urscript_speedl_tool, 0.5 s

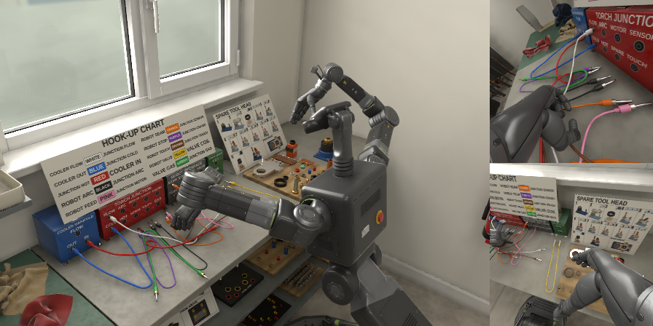R 253 643 1599, -15 79 -60, -70 34 62, 96, tips 15 -12 123, 21 106 124, 4 106 125, -13 107 122, -28 104 102. L -215 957 1276, -17 97 14, 63 0 78, 8, tips 18 -31 106, 18 -64 107, 7 -44 74, -10 -40 66, -22 -39 60. Base. Camera 974, 1 47 88, 100 -2 0

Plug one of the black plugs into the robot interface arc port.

speedl(in_tool([0.000, 0.000, 0.000, 0.00, 0.00, 0.00]), a=5) # right
rq_move(0) # right
set_thumb([0.000, 0.000, 0.000]) # right
set_index([0.000, 0.000, 0.000]) # right
set_middle([0.000, 0.000, 0.000]) # right
set_ring([0.000, 0.000, 0.000]) # right
set_little([0.000, 0.000, 0.000]) # right
speedl(in_tool([0.075, -0.005, -0.043, 0.03, -0.01, -0.11]), a=5) # left
rq_move(233) # left
set_thumb([0.000, 0.000, 0.000]) # left
set_index([0.000, 0.000, 0.000]) # left
set_middle([0.000, 0.000, 0.000]) # left
set_ring([0.000, 0.000, 0.000]) # left
set_little([0.000, 0.000, 0.000]) # left
set_base([0.000, 0.000, 0.000])
